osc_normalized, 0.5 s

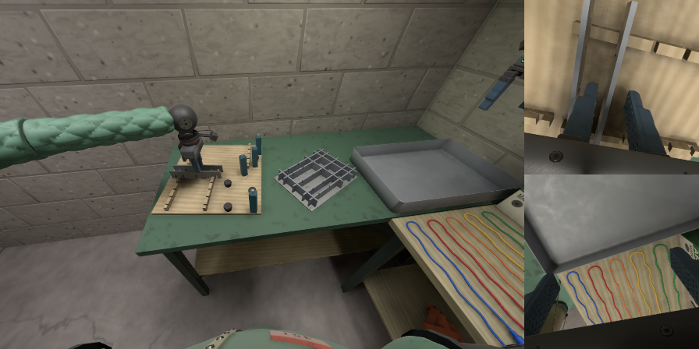R 624 -714 350, 0 0 -100, 0 -100 0, 110. L 690 234 82, -1 0 -100, -100 3 1, 28. Base. Head -2 43. Camera 142 -5 560, 72 -2 -69, -3 -100 0

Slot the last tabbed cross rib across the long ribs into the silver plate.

[0.000, 0.000, 0.000, 0.000, 0.000, 0.000, -1.00, -0.001, -0.002, -0.169, 0.000, 0.000, 0.000, 0.50, 0.000, 0.000, 0.000, 0.000, 0.000]
